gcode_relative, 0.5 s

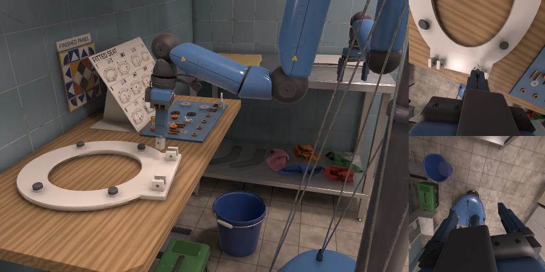R 270 -442 112, 0 0 -100, -57 -82 0, 94. L 378 438 118, 4 13 -99, 69 -72 -6, 6. Base. Camera -369 936 509, 68 -60 -42, -67 -74 -2

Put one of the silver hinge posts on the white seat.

T2 G91 G1 X-71.0 Y50.5 Z-3.8 A2.2 B-2.8 C19.1 S0.3
